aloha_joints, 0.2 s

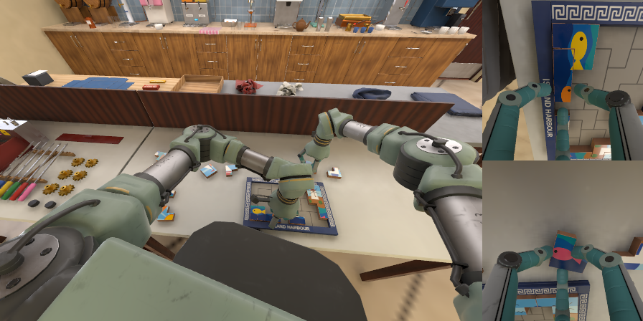R joints 87 10 -111 50 -103 85 -57, 635 -115 29, 0 0 -100, -32 -95 0, 30, tips 0 -24 146, 19 11 146, -21 12 146. L joints 73 10 -92 114 -145 114 111, 358 -22 36, 1 1 -100, 71 70 1, 39, tips 0 27 147, 24 -13 146, -24 -14 146. Torso joints 356. Base. Head 19 48. Camera 102 25 588, 63 22 -75, 32 -95 0
[1.273, 0.181, -1.604, 1.992, -2.539, 1.987, 1.929, 0.27, 0.000, 0.027, 0.147, 0.024, -0.013, 0.146, -0.024, -0.014, 0.146, 1.522, 0.183, -1.943, 0.880, -1.793, 1.479, -0.996, 0.21, 0.000, -0.024, 0.146, 0.019, 0.011, 0.146, -0.021, 0.012, 0.146, 0.356, 0.000, 0.000, 0.000, 0.328, 0.839]

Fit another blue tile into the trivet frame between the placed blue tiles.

[1.297, 0.224, -1.581, 2.048, -2.519, 2.014, 1.948, 0.28, 0.000, 0.027, 0.147, 0.024, -0.014, 0.147, -0.025, -0.014, 0.147, 1.577, 0.244, -1.946, 1.037, -1.806, 1.489, -0.929, 0.11, 0.000, -0.013, 0.142, 0.005, 0.003, 0.139, -0.007, 0.004, 0.139, 0.356, 0.000, 0.000, 0.000, 0.327, 0.839]
